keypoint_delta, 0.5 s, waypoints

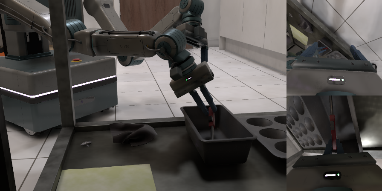R 175 280 829, 51 86 -9, -83 51 22, 13. L 158 187 1049, -6 86 -51, 77 37 53, 110. Camera 354, -1 27 96, 100 3 0

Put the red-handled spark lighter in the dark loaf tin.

R500533500497502502505497500 L500499500
